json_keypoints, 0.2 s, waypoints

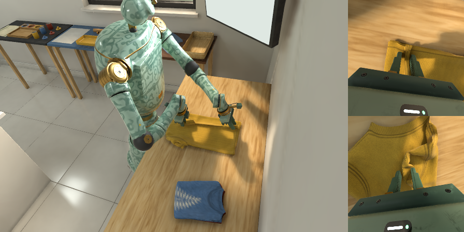R 300 -55 34, 0 23 -97, -1 97 23, 26. L 586 2 27, 44 9 -89, -1 -99 -11, 24. Base. Camera 637 -910 1015, -29 64 -71, 94 34 -9
{"right": {"points": [299.5, -82.9, 150.4, 300.1, -77.4, 28.4, 299.9, -32.5, 39.2]}, "left": {"points": [532.6, -8.4, 134.2, 585.7, -19.3, 24.9, 586.2, 24.2, 29.6]}, "base": [0.0, 0.0, 0.000]}

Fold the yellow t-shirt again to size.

{"right": {"points": [300.6, -93.4, 150.3, 301.0, -88.9, 28.2, 300.7, -43.8, 38.6]}, "left": {"points": [531.8, -19.6, 134.3, 585.6, -30.5, 25.4, 585.9, 13.0, 30.0]}, "base": [0.1, 0.0, 0.000]}
